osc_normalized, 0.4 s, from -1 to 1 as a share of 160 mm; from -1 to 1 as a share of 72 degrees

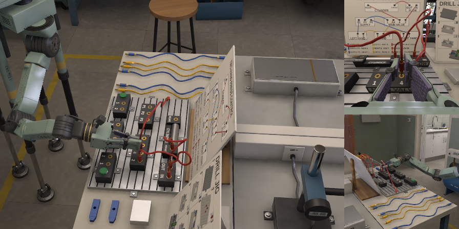R 895 -147 102, 81 55 -20, 56 -83 -1, 12. Base. Camera 1672 -865 1199, -48 56 -68, 77 64 -2

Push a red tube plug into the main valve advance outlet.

[0.005, 0.004, -0.110, 0.007, -0.014, 0.000, 1.00, 0.000, 0.000, 0.000]
